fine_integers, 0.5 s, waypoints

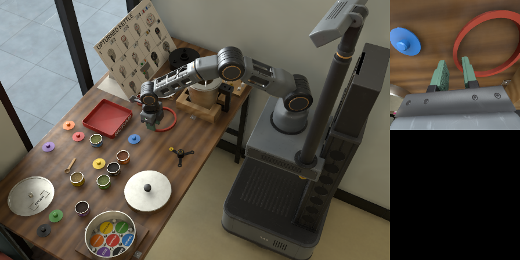R 575 256 44, 0 0 -100, 0 -100 0, 28. Base. Camera -59 1211 1420, 26 -57 -78, -91 -42 0
57465,25622,4395,31380,-13,-35,2827,0,0,0

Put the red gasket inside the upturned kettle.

57508,25361,1999,31430,-13,67,2827,18,0,-3
